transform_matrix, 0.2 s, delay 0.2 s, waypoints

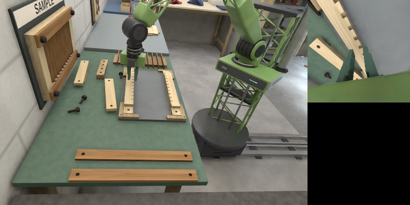R 846 -203 68, 0 0 -100, -65 76 0, 23. Base. Camera 1363 445 564, -58 -55 -60, -74 67 11
matrix: -0.761 -0.649 -0.001 0.846 -0.649 0.761 0.000 -0.203 0.001 0.000 -1.000 0.068; gripper: 0.023
base: 0.000 0.000 0.000

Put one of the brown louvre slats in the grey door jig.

matrix: -0.975 -0.222 0.000 0.818 -0.222 0.975 0.000 -0.193 0.000 0.000 -1.000 0.078; gripper: 0.018
base: 0.000 0.000 0.001
